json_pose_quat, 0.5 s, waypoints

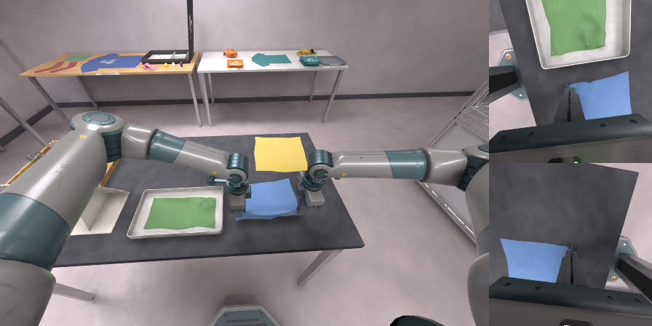R 491 -245 46, 0 0 -100, -100 -1 0, 2. L 489 0 46, 0 0 -100, 100 1 0, 3. Base. Camera 137 -6 685, 70 -3 -71, -5 -100 0
{"right": {"position": [0.491, -0.245, 0.046], "rotation": [0.001, -0.710, 0.704, 0.002], "gripper": 0.002}, "left": {"position": [0.489, 0.000, 0.046], "rotation": [0.000, -0.705, -0.709, 0.000], "gripper": 0.003}, "base": [0.000, 0.000, 0.000]}

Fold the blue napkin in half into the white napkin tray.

{"right": {"position": [0.509, -0.245, 0.022], "rotation": [0.001, -0.710, 0.704, 0.001], "gripper": 0.003}, "left": {"position": [0.507, 0.000, 0.022]}}
